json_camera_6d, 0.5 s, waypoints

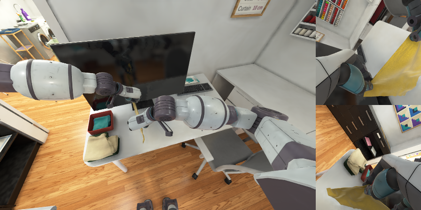R -105 114 601, -12 25 96, -96 20 -18, 0, tips 20 51 153, 32 64 155, 4 58 154. L -157 -31 714, -12 31 94, -96 20 -19, 0, tips 20 -49 154, 29 -63 155, 8 -62 155. Base. Head -5 48. Camera 1073, 0 -67 -74
{"right": {"position": [-0.105, 0.114, 0.601], "rotation": [0.232, 0.948, -0.217, -0.965, 0.196, -0.176], "gripper": 0.000, "thumb": [0.020, 0.051, 0.153], "index": [0.032, 0.064, 0.155], "middle": [0.004, 0.058, 0.154]}, "left": {"position": [-0.157, -0.031, 0.714], "rotation": [0.249, 0.929, -0.273, -0.961, 0.203, -0.185], "gripper": 0.000, "thumb": [0.020, -0.049, 0.154], "index": [0.029, -0.063, 0.155], "middle": [0.008, -0.062, 0.155]}, "base": [0.000, 0.000, 0.000], "head": [-0.086, 0.836]}

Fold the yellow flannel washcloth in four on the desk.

{"right": {"position": [-0.103, 0.116, 0.594], "rotation": [0.251, 0.923, -0.292, -0.962, 0.204, -0.182], "gripper": 0.000, "thumb": [0.025, 0.085, 0.137], "index": [0.028, 0.038, 0.143], "middle": [0.007, 0.049, 0.148]}, "left": {"position": [-0.157, -0.020, 0.717], "rotation": [0.255, 0.915, -0.311, -0.961, 0.206, -0.183], "gripper": 0.000, "thumb": [0.026, -0.086, 0.136], "index": [0.028, -0.037, 0.143], "middle": [0.007, -0.049, 0.148]}, "base": [0.000, 0.000, 0.000], "head": [-0.086, 0.836]}
